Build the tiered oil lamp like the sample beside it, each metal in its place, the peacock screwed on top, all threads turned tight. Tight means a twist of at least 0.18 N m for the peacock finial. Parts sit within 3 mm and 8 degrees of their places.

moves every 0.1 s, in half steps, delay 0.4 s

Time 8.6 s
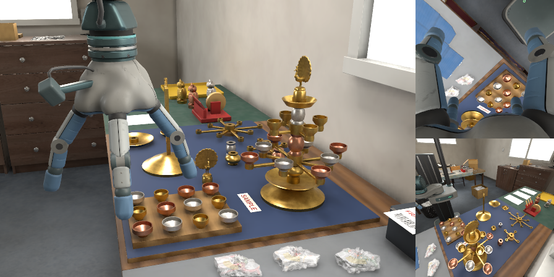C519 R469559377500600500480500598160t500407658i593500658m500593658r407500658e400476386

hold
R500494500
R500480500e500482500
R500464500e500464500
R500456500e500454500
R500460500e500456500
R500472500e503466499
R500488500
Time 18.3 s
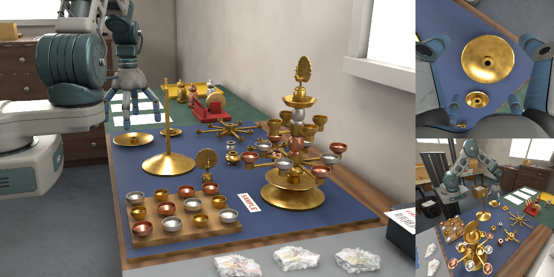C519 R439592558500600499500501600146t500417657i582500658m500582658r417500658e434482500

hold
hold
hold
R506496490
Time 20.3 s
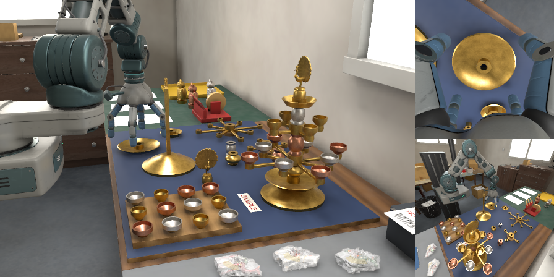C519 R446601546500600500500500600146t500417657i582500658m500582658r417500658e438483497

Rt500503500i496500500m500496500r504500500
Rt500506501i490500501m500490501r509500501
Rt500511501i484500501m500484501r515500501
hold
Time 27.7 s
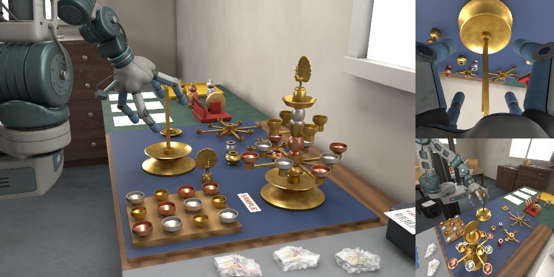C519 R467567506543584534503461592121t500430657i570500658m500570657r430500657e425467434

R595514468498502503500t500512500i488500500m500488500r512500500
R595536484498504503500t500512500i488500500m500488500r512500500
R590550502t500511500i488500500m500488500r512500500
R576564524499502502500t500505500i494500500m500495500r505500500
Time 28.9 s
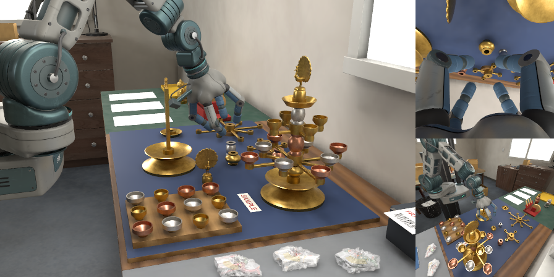C519 R509579506539588528509466594054t500464657i537500657m500537657r463500657e447475448

hold
hold
hold
hold
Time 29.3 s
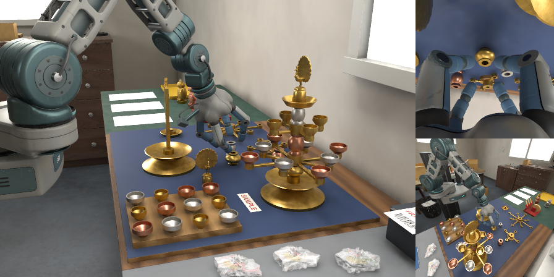C519 R514593511538588527511467594052t500464657i536500657m500535657r465500657e455483458

R503514502
R504530505
R508542507
R508544507t500506500i494500500m500495500r505500500
R507540504t500513500i488500500m500489500r511500500
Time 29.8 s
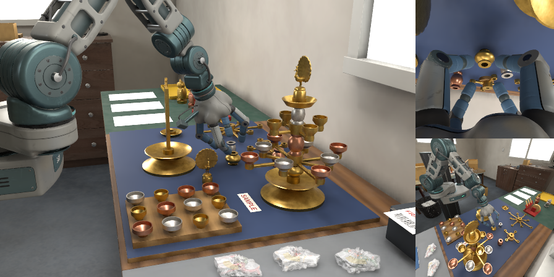C519 R513594511538588527511467594054t500463658i537500657m500537657r463500657e455484458

R506532501t500513500i488500500m500489500r511500500
R502518501t500513500i488500500m500489500r511500500
Rt500502499i495500500m500495500r505500500
Rt500504497i495500497m500494497r504500497
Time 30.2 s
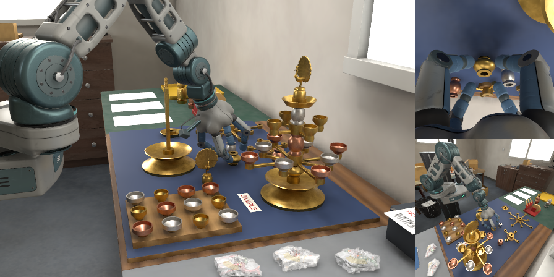C519 R515602513538588527511467594052t500464658i536500657m500536657r464500657e459488462

Rt500508495i489500494m500488494r510500494
Rt500511495i486500493m500485493r514500493
R500488500
R500468500
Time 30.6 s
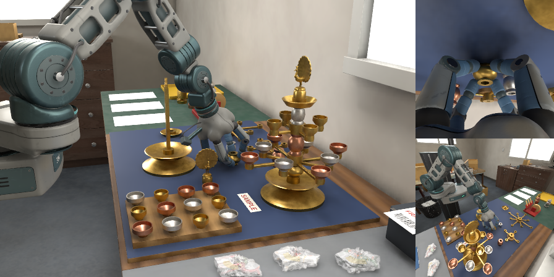C519 R516606513539588527511467594033t500475659i526500658m500527658r473500658e460491464

R499438502r512500495
R493410500
R487394499
R480392498501500498500
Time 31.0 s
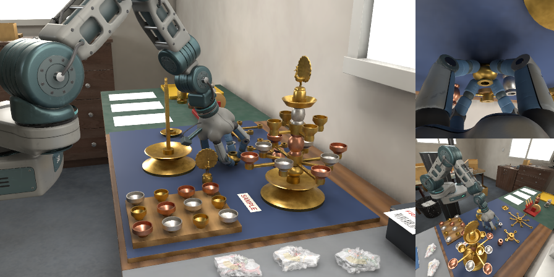C519 R516606513538588527511467594032t500475657i525500657m500527657r474500656e460490464

R472394497e446456450
R465396496502500497500e444462449
R461396496502500497500e444466446
R458398496502500497500e446468450
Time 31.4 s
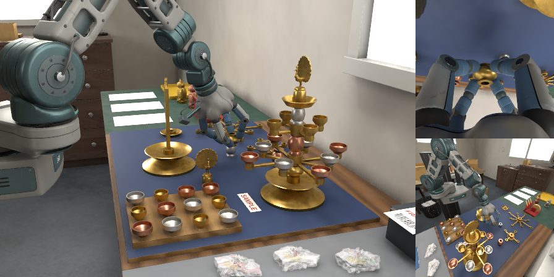C519 R514589513539588527511466594032t500475657i525500657m500527657r474500657e454481457

R455398497502500497500
R454400496502500497500
R451404497502500497500
R445412495502500497500
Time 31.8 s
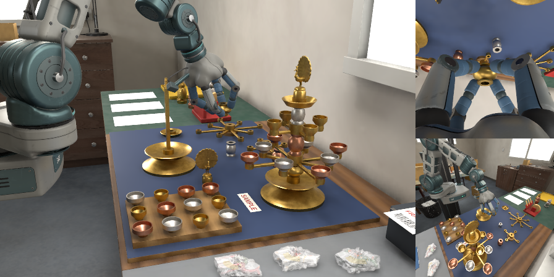C519 R508570512540587528510465593032t500475657i525500657m500527657r474500657e442472446

R433434495504500498500
R416462492504500498500
R409488493502500497500
R409504493
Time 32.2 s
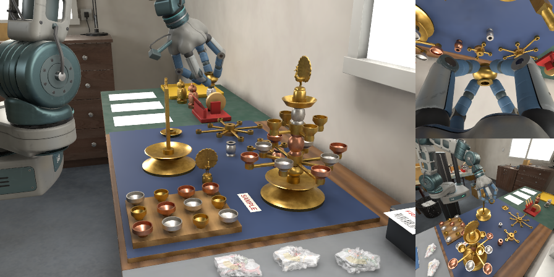C519 R499549511542586530509463593032t500475657i525500657m500527657r474500657e432467436

R427514494501500498500
R454518496
R475516499
R490508501500500500500
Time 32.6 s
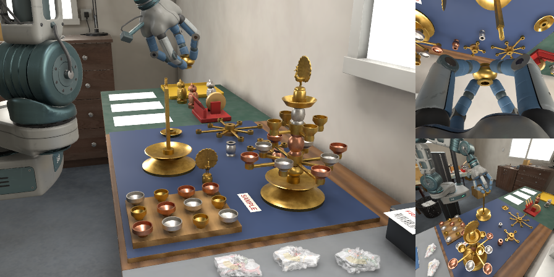C519 R481537510545584532508461592032t500475657i525500657m500527657r474500657e426465426

hold
hold
R503504499495500509500
R505512499491500516500
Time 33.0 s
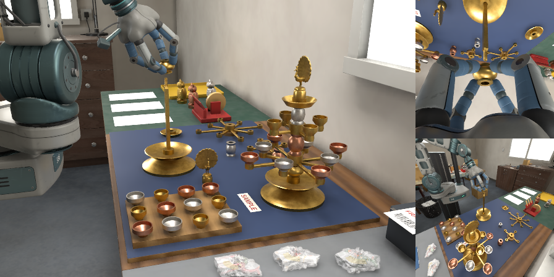C519 R470541509545583532507460591032t500475657i525500657m500527657r474500657e426465423

R504524500493500512500
R501532498
R498536499
R500538500
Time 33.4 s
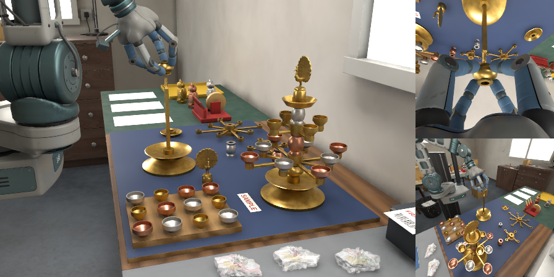C519 R470541509545583532508461592032t500475657i525500657m500527657r474500656e426465424

R500548500
R500556500
R499566497
R499572497
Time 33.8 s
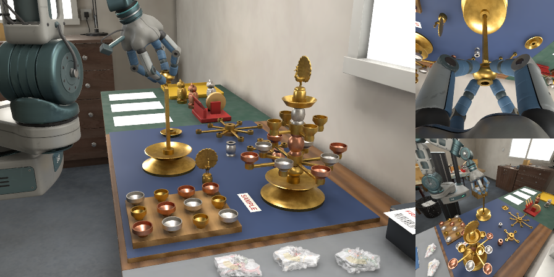C519 R470547509539587528510465593032t500475657i525500657m500527657r474500657e426465427

R498576499t500509496m500485493
R500576500
R500576500e507518551
R498574499
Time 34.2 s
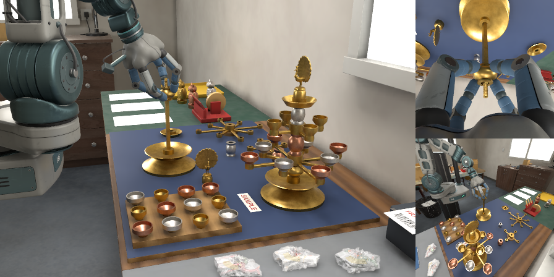C519 R471558509539587529510465593032t500476657i525500657m500527657r474500656e427466432

R499568497
R500562500
R500552500
R499538497
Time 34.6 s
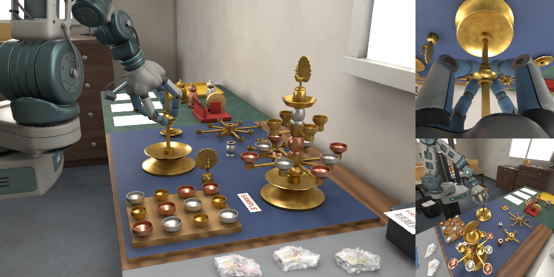C519 R471577509539587529510465593032t500475657i525500657m500526657r474500656e429468443

R499520497
hold
hold
hold
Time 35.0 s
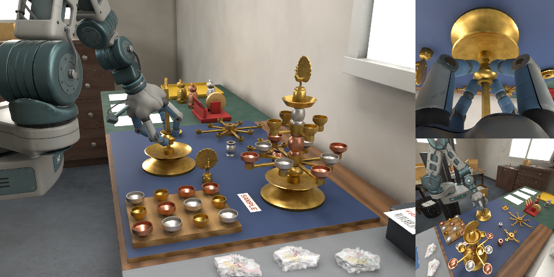C519 R471589509539587529510465593032t500475657i525500657m500526657r474500656e432473454

Rt500507497i490500495m500489495r509500497
Rt500502499i496500498m500496498r503500499
Rt500499500i501500500m500501500r499500500
Rt500497500i503500500m500503500r497500500
R500500500t500495500i505500500m500505500r495500500
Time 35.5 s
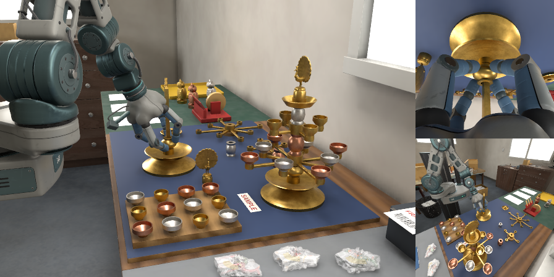C519 R471593509539587529510465593032t500475657i525500657m500526657r474500656e432474457

Rt500485500i514500500m500514500r486500500
Rt500488500i512500500m500510500r490500500
Ri508500500
Rr498500500
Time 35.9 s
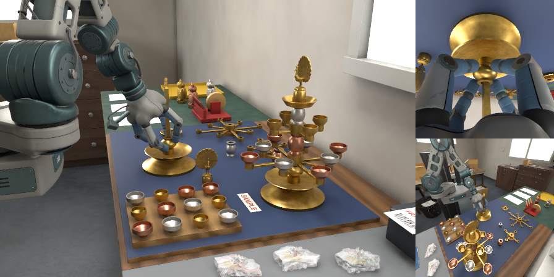C519 R471593509539587529510465593036t500473657i527500657m500528657r472500657e432474457

hold
R498496499
R490480494
R482458487
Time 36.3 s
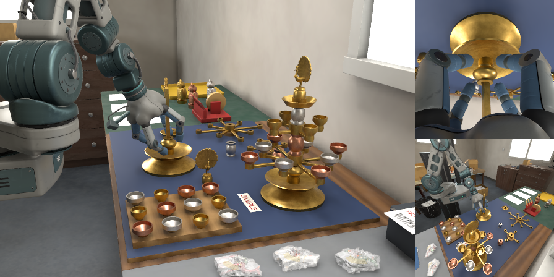C519 R471593509539587529510465593059t500461657i539500657m500539657r462500657e432474457

R478436482499500502500
R481424484t500494500i506500500m500507500r493500500
R503424502497500505500t500482500i518500500m500518500r481500500
R526432522493500508500t500471500i529500500m500529500r470500500
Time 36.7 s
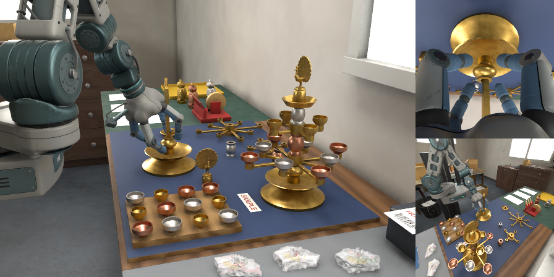C519 R469590508539587529510465593061t500460657i540500657m500540657r461500657e431473455

R554442543491500511500t500466500i536500500m500536500r464500500
R570448558490498513500t500470500i531500500m500531500r469500500
R579452563490498513500i523500500m500523500r478500500
R578456565491498511500t500489499i513500499m500513499r487500499
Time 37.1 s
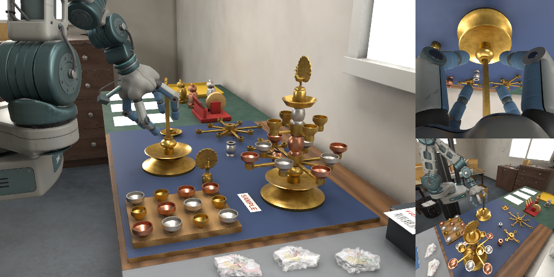C519 R468575507537589528511466593083t500448658i550500658m500550658r450500657e428468441

R576466568488498512500
R574478576488498512500r497500500
R568496586489498514500
R561514589489500514500
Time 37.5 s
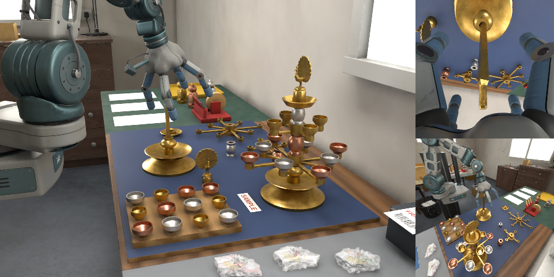C519 R482564518528594521513474596154t500413658i586500658m500586658r414500658e435469446

R551532590490500513500e560564607
R539548591491498511500
R531558586491498511500
R525566584493498512500
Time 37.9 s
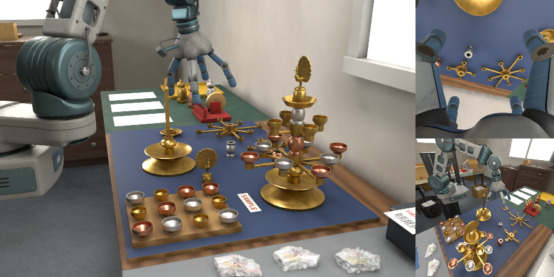C519 R496561535517598513513485598160t500410657i590500658m500590657r410500657e447474465

R520568584494498510500
R521570579494500510500
R516574567492500509500
R514576550493498508500
